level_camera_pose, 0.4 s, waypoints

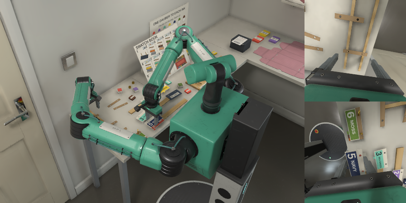R -4 1169 1113, 1 100 0, -73 1 69, 51. L -361 1185 1202, 1 100 1, -68 1 -73, 106. Base. Camera 2055, 0 68 74, 100 0 0
R499792528501600500427501569051 L410796551501600501432501427106 B500500500

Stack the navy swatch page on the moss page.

R488796513500600500427500569049 L410796550
